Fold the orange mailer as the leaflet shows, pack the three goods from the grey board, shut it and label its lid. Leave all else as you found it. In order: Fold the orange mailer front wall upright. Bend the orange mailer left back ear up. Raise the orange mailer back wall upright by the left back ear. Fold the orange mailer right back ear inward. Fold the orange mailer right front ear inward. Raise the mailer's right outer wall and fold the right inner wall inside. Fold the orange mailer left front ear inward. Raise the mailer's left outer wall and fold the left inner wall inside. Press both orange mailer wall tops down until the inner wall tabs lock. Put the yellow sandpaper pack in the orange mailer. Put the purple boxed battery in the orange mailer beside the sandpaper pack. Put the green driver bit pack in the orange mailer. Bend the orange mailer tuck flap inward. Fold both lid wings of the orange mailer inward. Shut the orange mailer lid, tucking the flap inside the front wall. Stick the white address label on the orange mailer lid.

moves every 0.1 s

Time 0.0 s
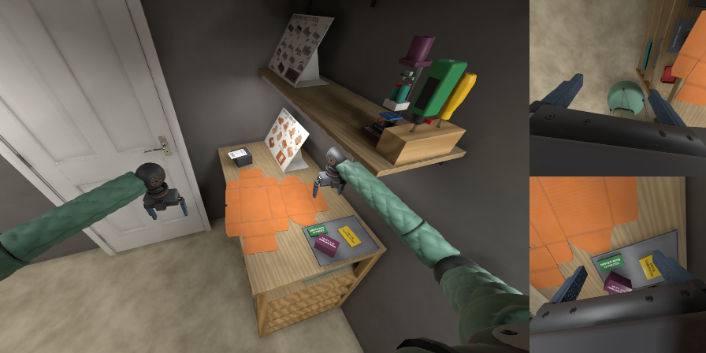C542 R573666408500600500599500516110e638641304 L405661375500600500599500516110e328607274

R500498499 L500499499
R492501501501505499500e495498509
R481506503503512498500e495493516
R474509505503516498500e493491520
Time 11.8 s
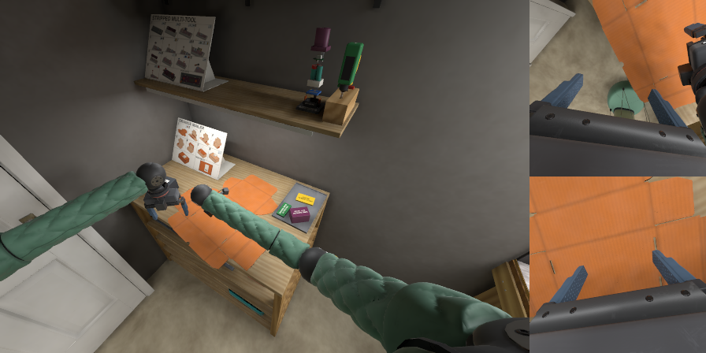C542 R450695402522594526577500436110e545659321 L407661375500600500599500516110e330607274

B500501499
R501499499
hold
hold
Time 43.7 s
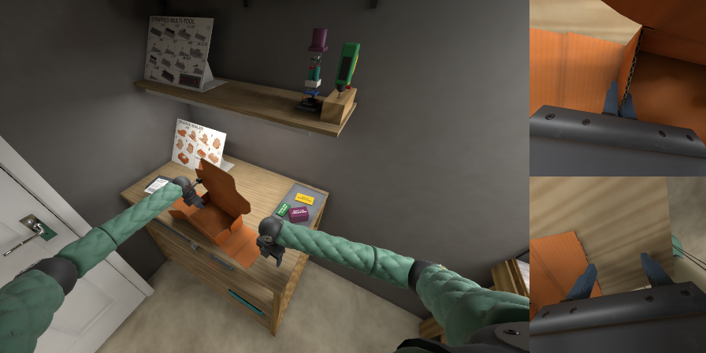C542 R507704351502600498578497438074e623651307 L414709427518596522576500435003e361631299

hold
R498509499
R496517499500501500500
R496516499
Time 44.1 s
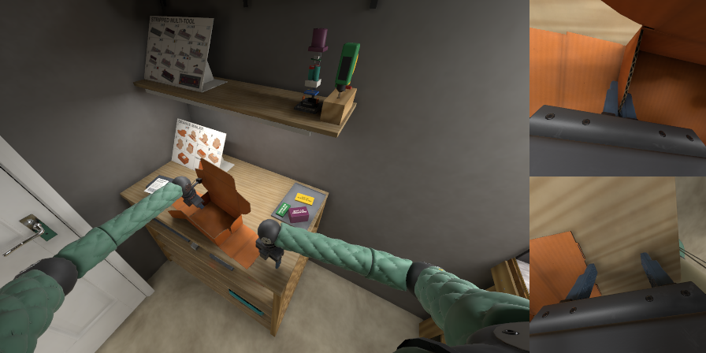C542 R506709351502600498578497437074e622653306 L414709427518596522576500435003e361631299

R497508500
R496504502
R495501504
R495499504
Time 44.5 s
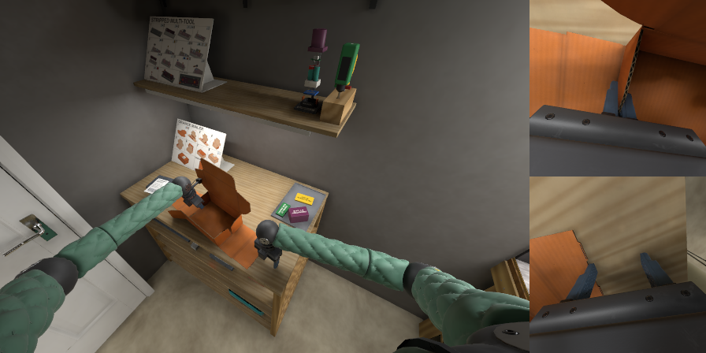C541 R504710352502600498578498437072e620654306 L414709428518596522576500435003e361631300

R497495502500500500500
R497489502504500503500
R495483503508500506500
R492480506511500508500
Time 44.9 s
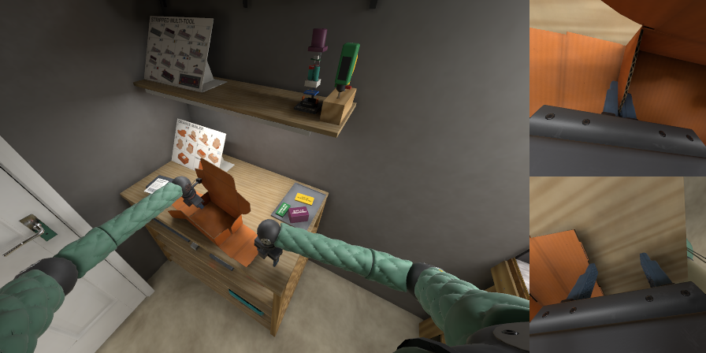C542 R503706353498600504578503437072e622653306 L414709428518596522576500435003e361631299

R490480508513500509500e510497496
R485482511515501510500e507498496
R482485514515501510500
R479493516515501510500
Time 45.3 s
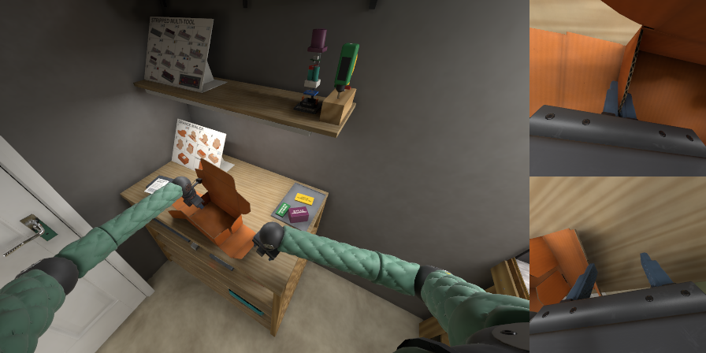C541 R497699358483595526574529440074e625652303 L414709428518596522576500435003e361631300

R478502517515502510500
R482508513512501510500
R485508511510500510500
R487494510506500507500e496503501
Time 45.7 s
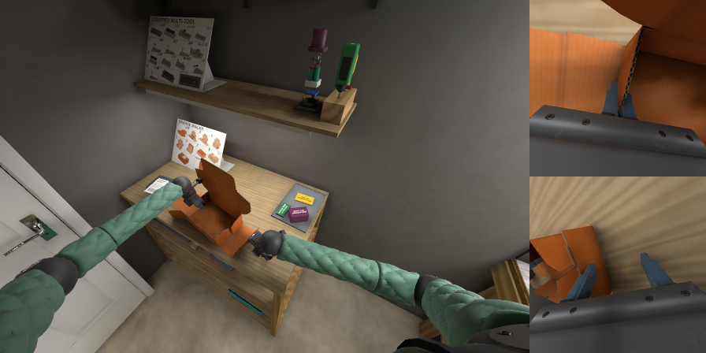C542 R490701363471586541568549445074e624656298 L414709428518596521576500435003e361631300

R486479511e489500514
R481471515e480499522
R476470519e474500525
R472473522e468500527
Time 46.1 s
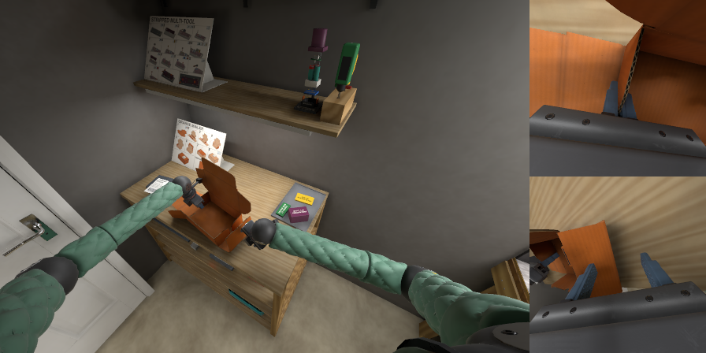C542 R483691369470586542567550446074e618656305 L414709428518596521576500435003e361630300

R469480524e465501527
R467487525e463501525
R468495524e463502522
R471501523e466502518 L501513496
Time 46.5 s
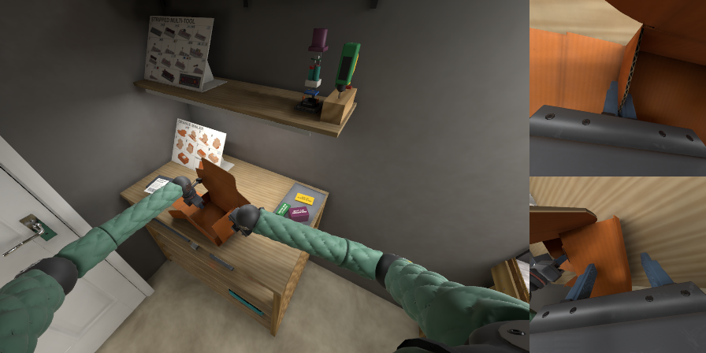C542 R470685380470586542567550445074e603657315 L414709427518596521576500435003e361630299

R474506520e469501514
R479510516498500498500e471500514
R483512513496500495491e471498515
R487510511493500491500
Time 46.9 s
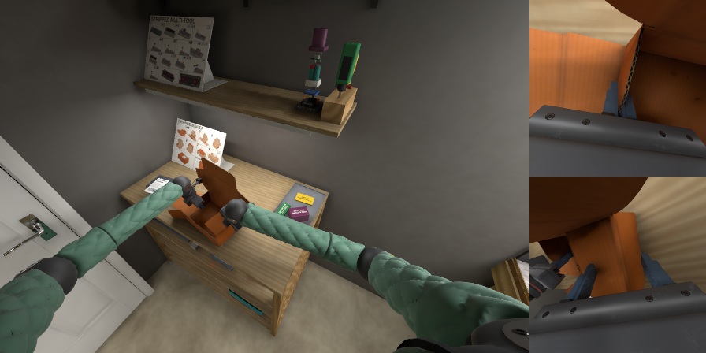C542 R460689388473588540569546444075e591657320 L414709427518596521576500435003e361630299

R490506508491500489483
R494507504490500488500
R500510499490500487489
R503512497491500488500
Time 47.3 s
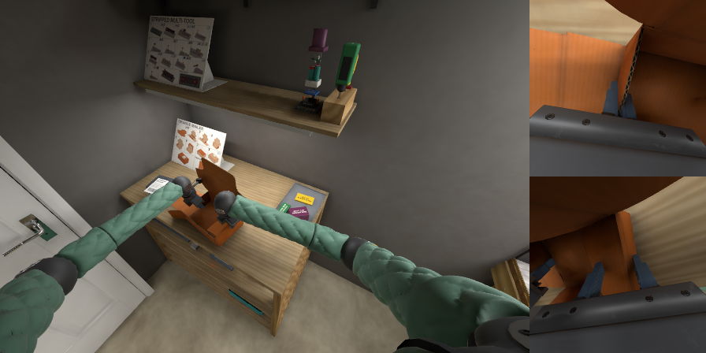C542 R458693389492597524576521438048e579654328 L414709427518596521576500435003e361630299

R503514498492500489491
R507517501494500487500
R509520504497501485491e480492512
R511520504502501487493
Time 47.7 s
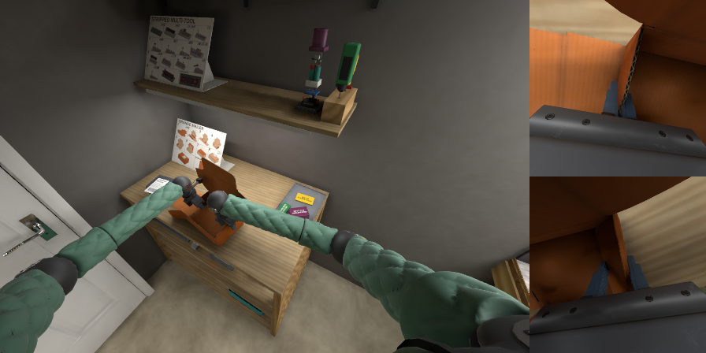C542 R461700390513598516578500437033e571651332 L415709427518596521576500435003e361630299

R509521505506500493488
R509514501505500497500
R509504497502500498478
R508497496
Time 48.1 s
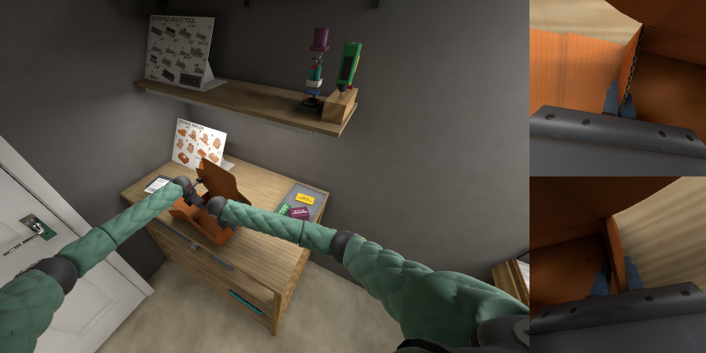C542 R463704390517596521578500437023e572651332 L415709427518596521576500435003e362630299

R507496496
R506496496500500500490
R505497497500500500491
R504498497 L500513496500501501512
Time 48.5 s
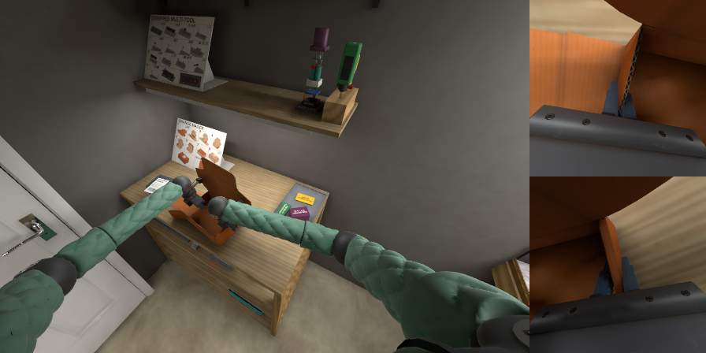C542 R464703389517596522578501437014e573651331 L415709426518596521576499436003e362630298

R503503498
R503508498
R503511499500500499495
R503514499
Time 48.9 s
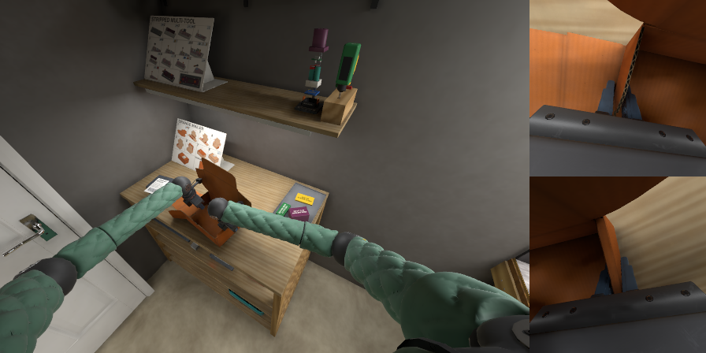C542 R464706390517596522578500437012e572652332 L414709427518596522576501435013e361630299

R502516499
R502517499500501500504e497502499
R502519499
R502523500
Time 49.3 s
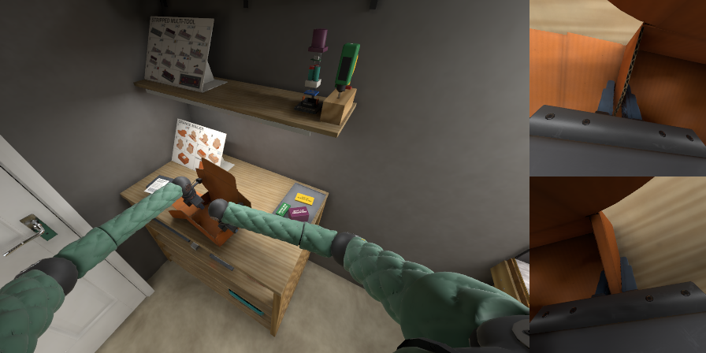C541 R464708390517597520578500437011e571652332 L414709428518596522576501435013e361631300

R502522500501500500500
R503521501502500499510
R503520501503500498503
hold
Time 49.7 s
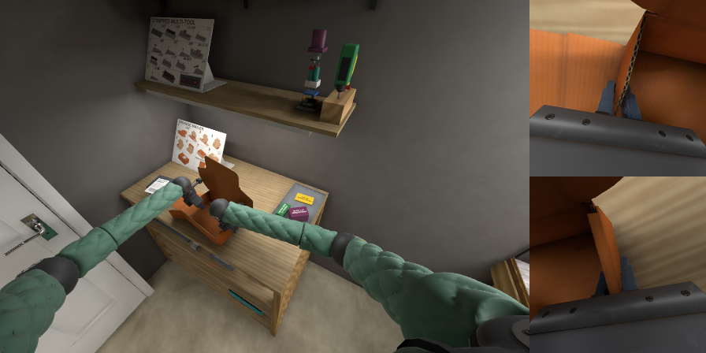C541 R463709390515597519578500437014e571652333 L414709429518596522576501435013e361631301

hold
hold
hold
hold
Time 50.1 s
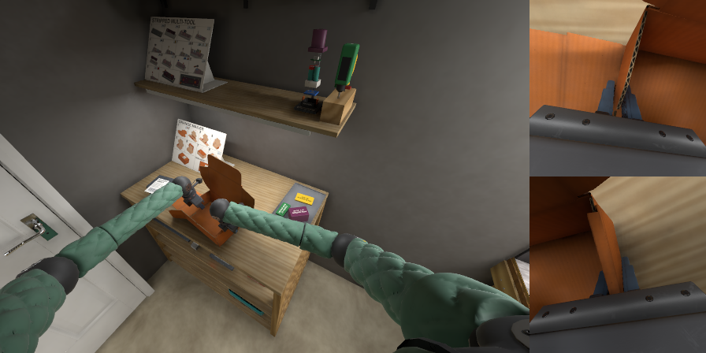C541 R463709390514597519578501437015e572653332 L414709429518596522576501435013e361631301

hold
hold
hold
hold
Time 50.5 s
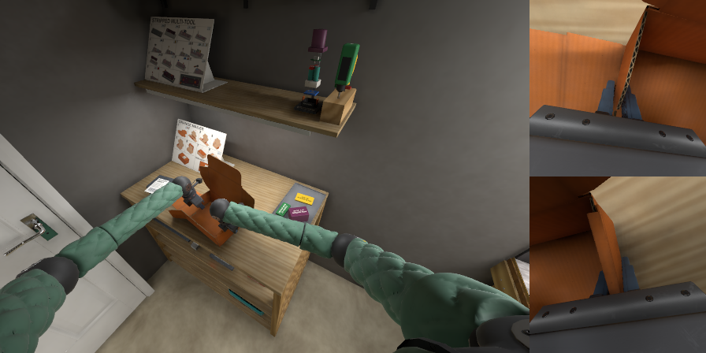C541 R463709390514597519578501438015e572653332 L414709429518596522576501435013e361631301

hold
hold
hold
hold
hold
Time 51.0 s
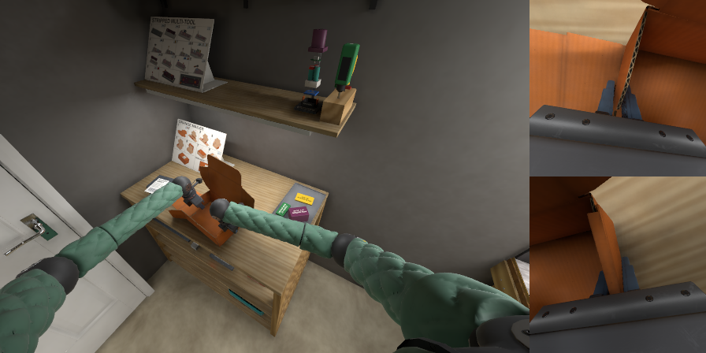C541 R463709390514597519578501438015e572653332 L414709428518596522576500435013e361631301

L502513497e501495506
Le496484511
Le495479514
Le495478514
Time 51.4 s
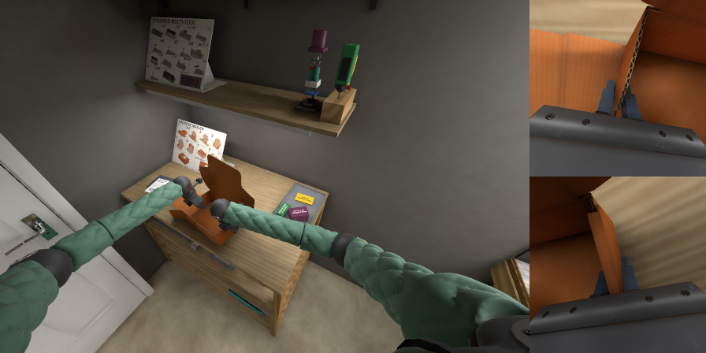C541 R463709391514597519578501438015e572653332 L414709429518596522576500435013e358624304

R505518501 Le496479514
Le498479515
Le500479515
Le502480516
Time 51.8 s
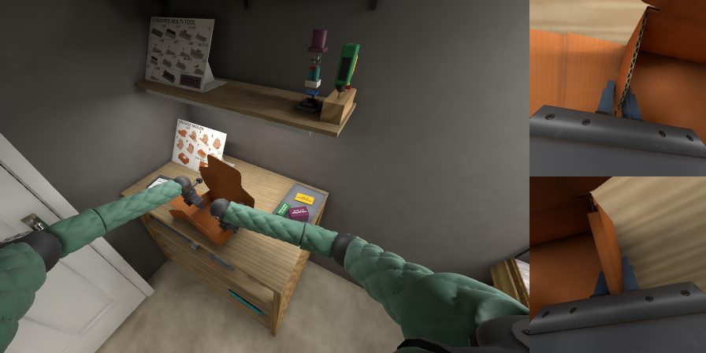C541 R463709391514597519578501438015e572653332 L414709429518596522576500435014e355612310

Le503479517
Le504479516
Le505480516
Le507481516
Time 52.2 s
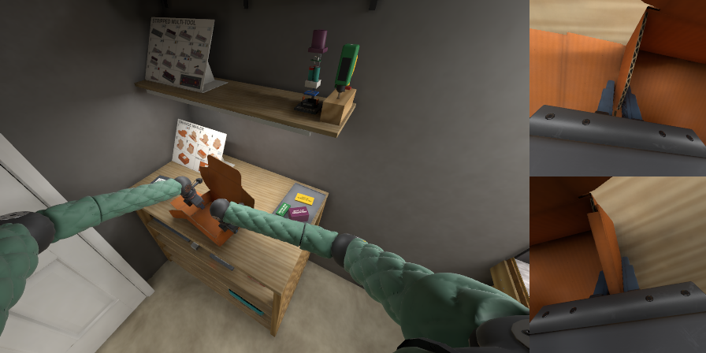C541 R463709391514597519578501438015e572653332 L414709429518596521576500435014e354600317

Le508482516
Le509488513
hold
hold
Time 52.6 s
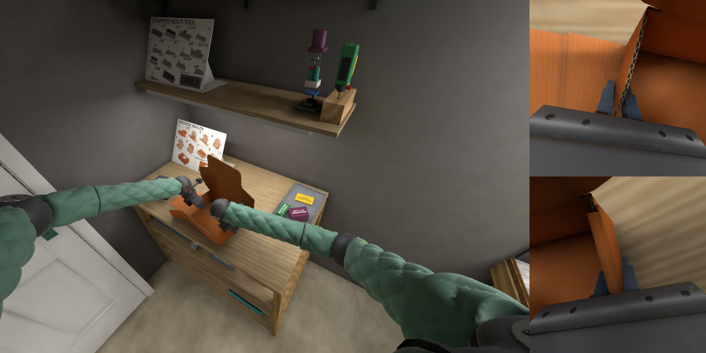C541 R463709390514597519578501438015e572653332 L414709429518596521576500435014e354592321

hold
R505504500 L502509497500500500486
R504491498503501496500 L502506497
R500480494500501499500 L502505496
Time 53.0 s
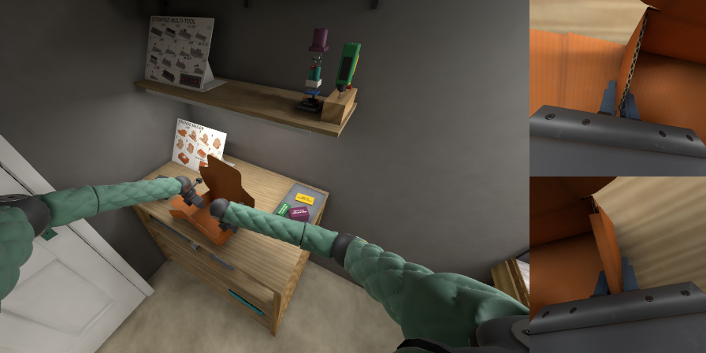C542 R464707389515597519578500437014e573652331 L415709427518596521576500435003e354591319

R496472490497501503500e498495505
R495469488495500504500
R496472489494500505500
R498484492
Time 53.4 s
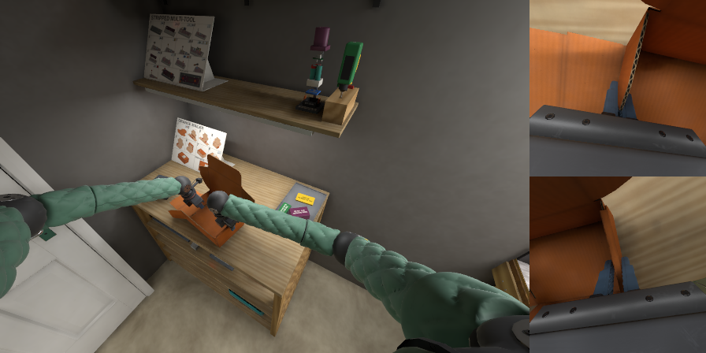C542 R462696384509599512578500437015e574651330 L415709425518596521576500435003e354591317

hold
hold
R501500500499500500493
hold
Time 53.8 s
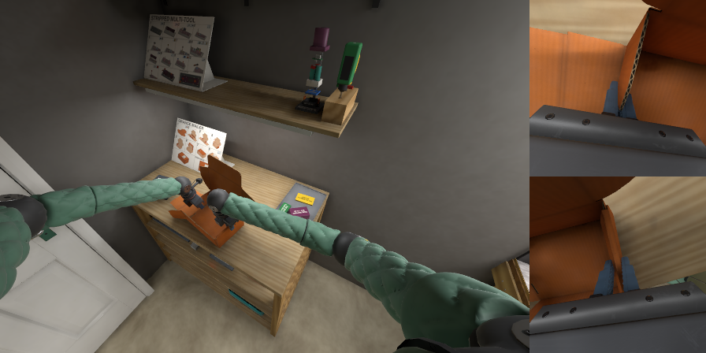C542 R461694383509599511577500437015e574652330 L415709426518596521576500435003e354591317

R501500499500500500500
hold
R501500500
R504500503500497500500 L501505496500497501500
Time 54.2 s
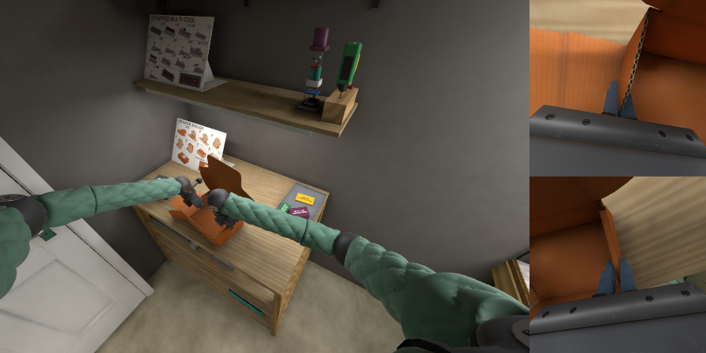C542 R461694383509599511577500437009e573652330 L415709426518596521576500435003e353591317

R509500506500493500500 L501505493500494501500
R515500510500490500500 L501505490500490501500
R518500513500487500500 L502505487500487500500e502502501
R519499514501485500500 L502505484500485500500
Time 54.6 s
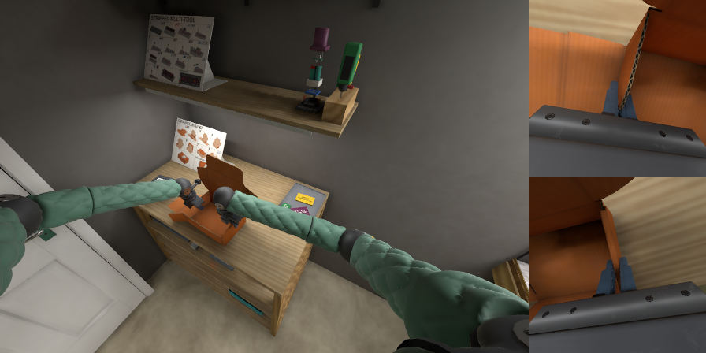C542 R467695387508599512586500448009e580649332 L415709423515596524584500446003e352589316

R518499514500486501500 L502505483499485501500
R517499514500486500500 L503505483499486501500
R517499515500485500500e513485511 L503505483499486501500
R516499515500486500500 L504505483499486501500
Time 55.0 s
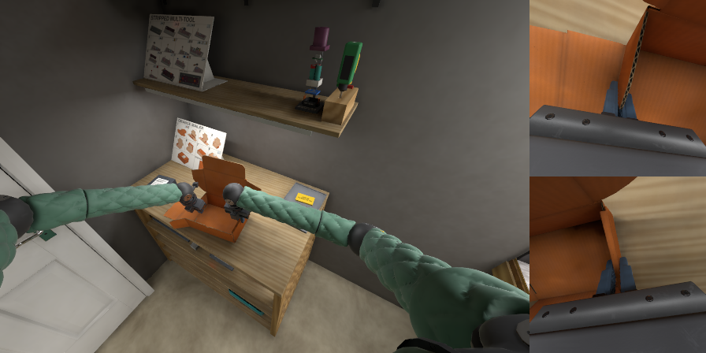C542 R474695394504599513595500468009e587644335 L416709417510596527594500466003e349588314

R515499515500486500500 L505505484499486500500
R512499511500488500500 L505505486499489500500
R509499508500492500500 L504506488499492500500
R505498504500496500500 L503507492
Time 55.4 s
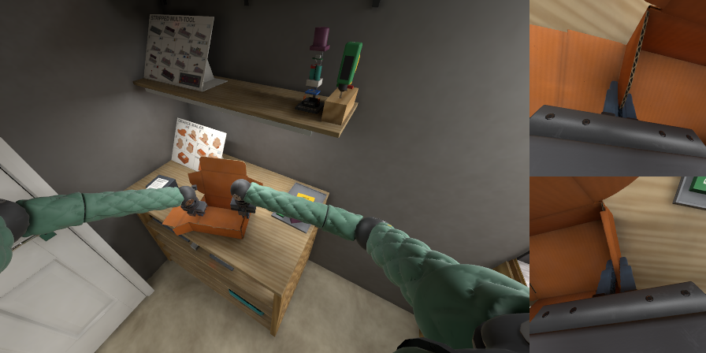C542 R478695399502599513599500484009e592640337 L417709413505596528598500482003e348589312

L501508495
hold
hold
R501499499501499500506 L501508496499500501517
hold
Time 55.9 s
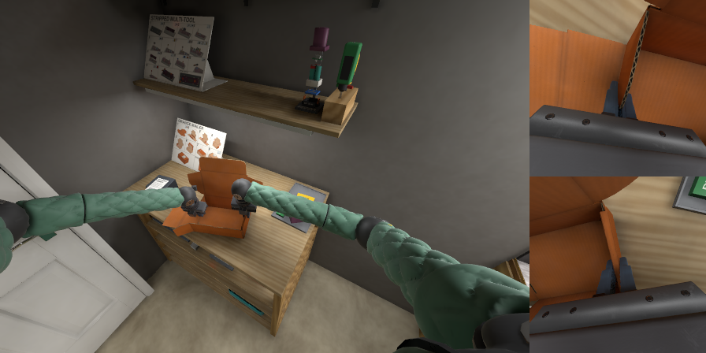C542 R479695400502599514599500485009e592640338 L418709413505596528599500483003e348590312

R502498499500500500500
R502499499
hold
hold
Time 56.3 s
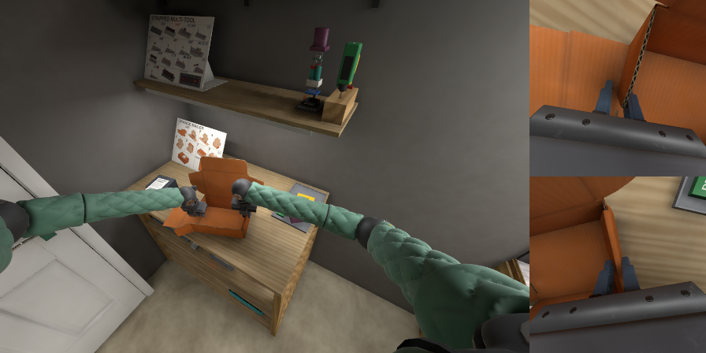C542 R479695400502599514599500485016e593640338 L417709413504596528599501483018e348590312

R501510504504501499500 L502496495e504497505
R503528513511502498500 L501474491e494486499
R504535514513502498500 L499452490e486477494
R503524506 L498445484499502500500e483473491
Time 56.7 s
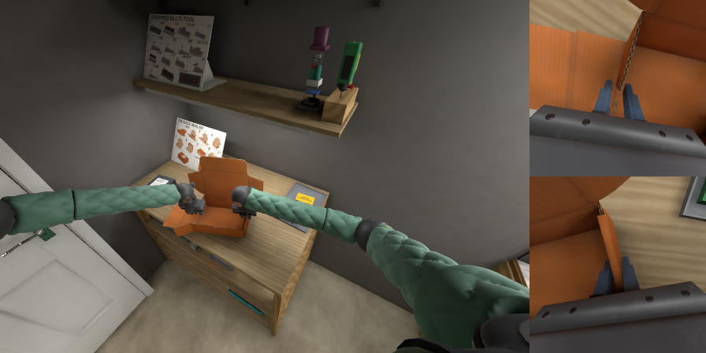C542 R479702403504597523599500483016e592642335 L417702410504596527599500483020e343583309

R501512499 L499455476497507501540
R501509498 L499470466495512503540
R501508499 L500485459493516504540
R501509499 L499493456492517504540e493489494
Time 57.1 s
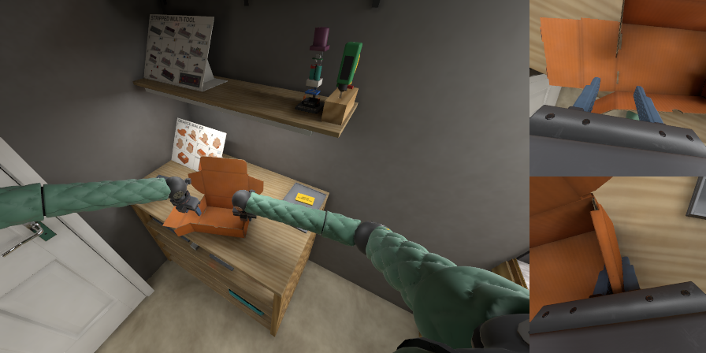C542 R480707404504596526599500483016e591643335 L416685396505598520595502467065e335574303

R501509499 L500497456491517504535
L500500457491517504500
R502509500 L500502458492517504500
R502508500 L499504456492517504500e496498495
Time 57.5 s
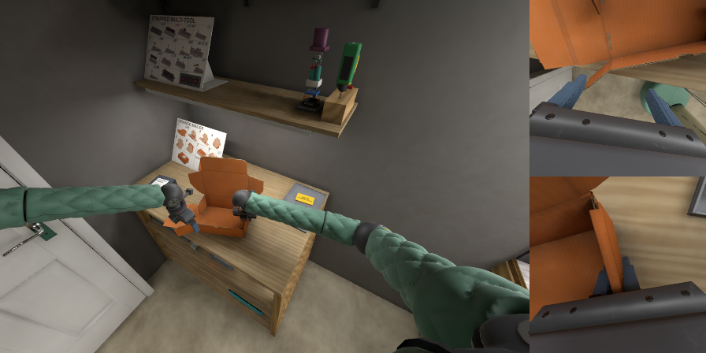C542 R479708405504597525599500483016e591643336 L416685378502600508583502444100e331570299

L499516463493514503500e501502501
L500534474495509502500e507515506
L501536485497504501500e509518508
L501518494e506512505
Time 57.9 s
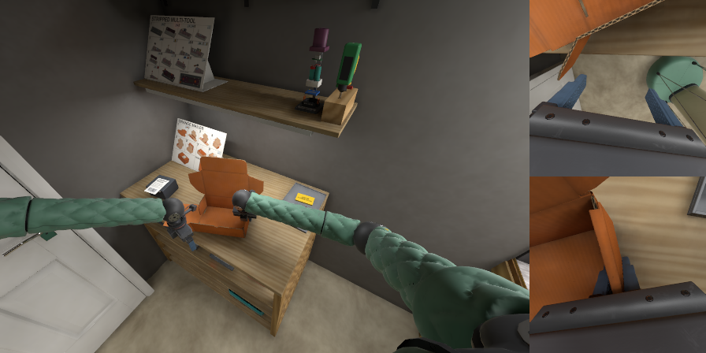C542 R480708405504597525599500483016e591643336 L415697366500600500574500432100e332574300

Le503504503
hold
hold
L490498514
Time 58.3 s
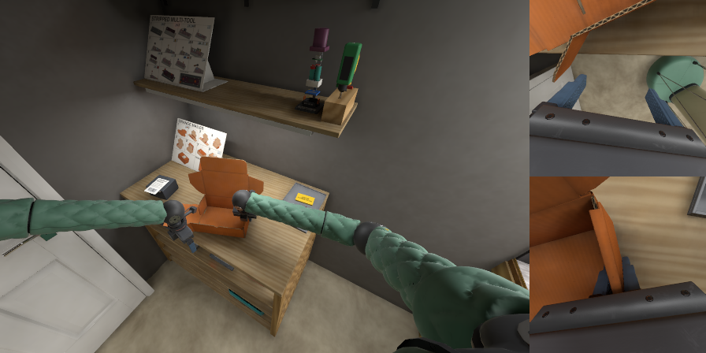C542 R480708405504597525599500483016e591643336 L415698366500600500574500432100e332574300

L481498528
L486499537500499500500
L499499538e518503523
L513498535
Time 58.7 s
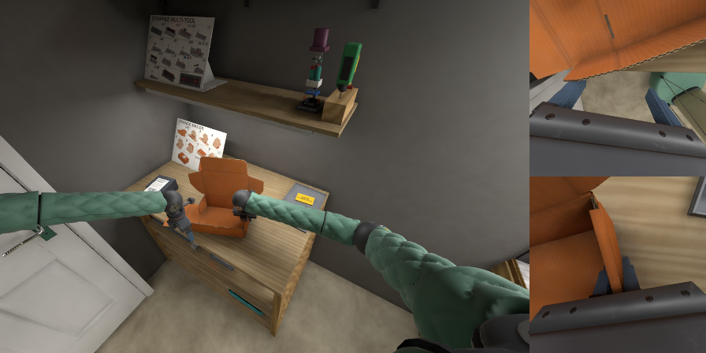C542 R480708405504597525599500483016e591643336 L410698378500600500574500433100e336574305

L523498526
L529499516
L531500509
L532499504501498500500e521506520
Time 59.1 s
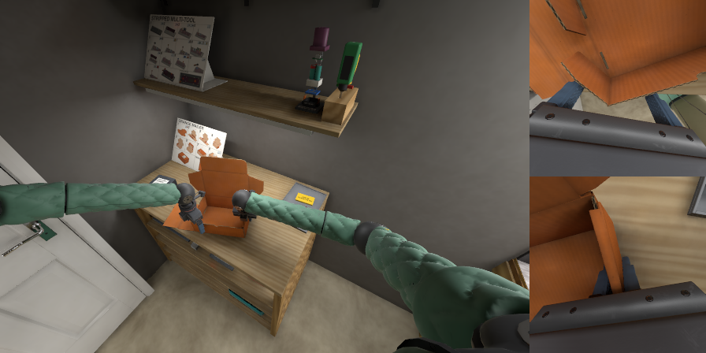C542 R480708405505597525599500483016e591643335 L421698389500600500574500433100e344576313

L533498502501495500500
L529498498500494500500
L524499494500492500500
L519499493500490500500
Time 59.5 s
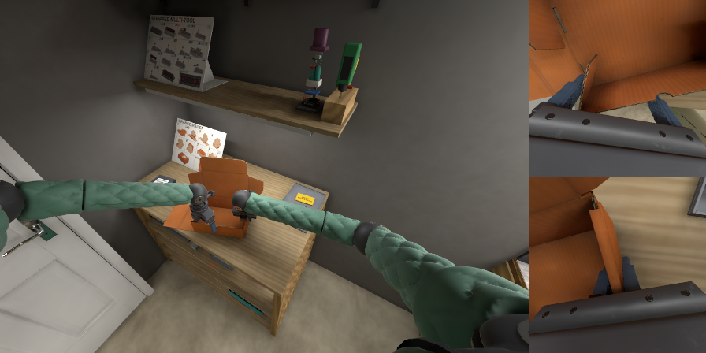C542 R479708404505597525599500483016e590643335 L431698389500600500579500439100e349578318

L517499492500488500500
L514499491500487500500
L510499492500488500500e506506504
L506499495500492500500e504503503
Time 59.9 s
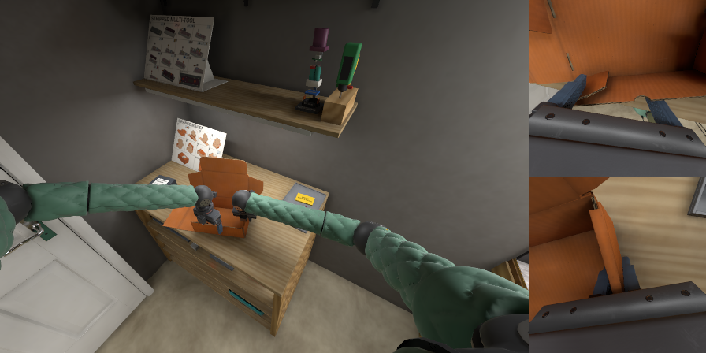C542 R479708405504597525599500483016e590643335 L438698385499600500590501456100e351580319

L502498498500498500500e504502503
L497499502500506500500e504502503
L492499506500513500500
L486499508500514500500
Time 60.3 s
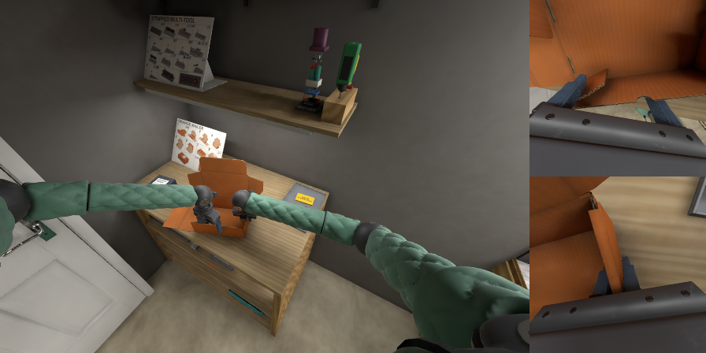C542 R479708405504597525599500483016e590643335 L436698386500600501586501449100e350579319

L482498508500513500500
L476499506500512500500
L472495503500510500500e492494494
L475478500e489485493
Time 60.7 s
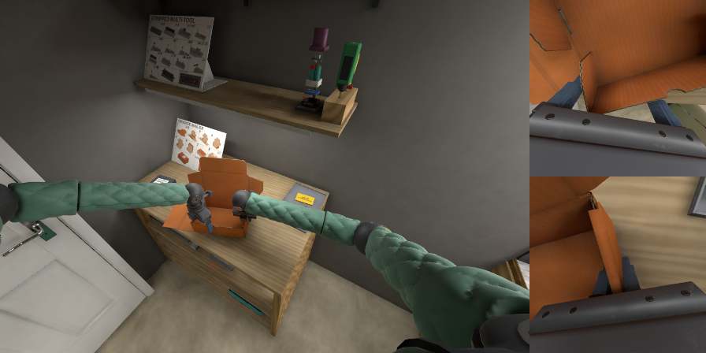C542 R479708404504597525599500483016e591643335 L426697389500600500575500434100e346577315

L480461501500500500474
L473466507500495501500
L463481515500490501500
L456492521500487501500e495497495
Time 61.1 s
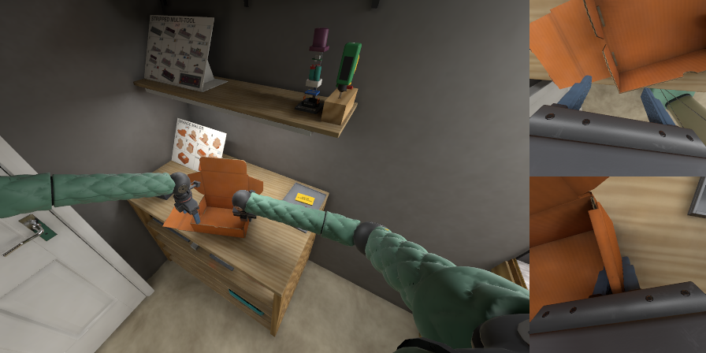C542 R479708405504597525599500483016e591643336 L414685393500600501579501439074e339570310

L453496523500486501500
L454497524500486501500
L454498523500486501500
L455497522501486501500e502503502
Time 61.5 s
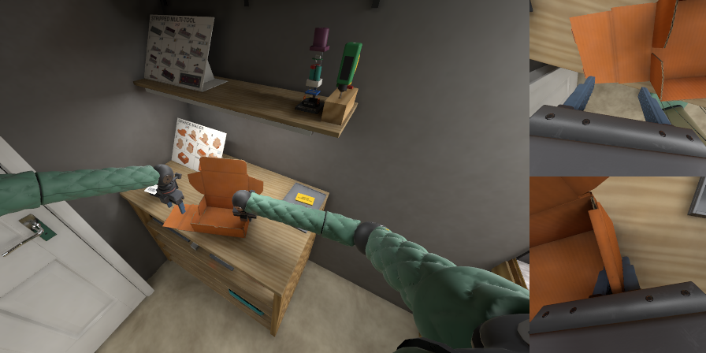C542 R480708405504597525599500483016e591643335 L396684402499600500589501455074e337569306

L455498522501486501500
L455499523501486501500
L456504522501487501500
L461516520501489501500e514517512
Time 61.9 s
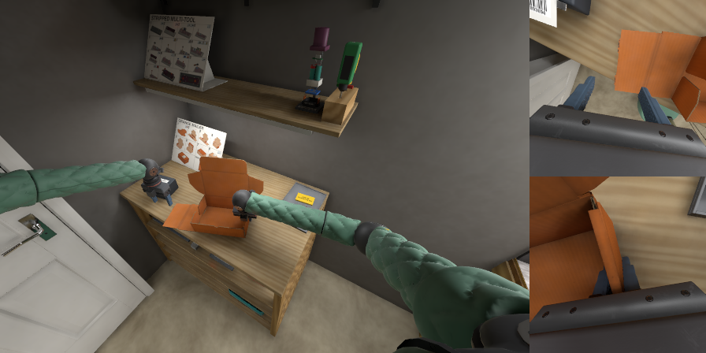C542 R480708405504597525599500483016e591643335 L373685414498600501597502477074e337571306

L468530517500492501500e521524518
L479540513e525531518
L487543508e526535518
L495527503
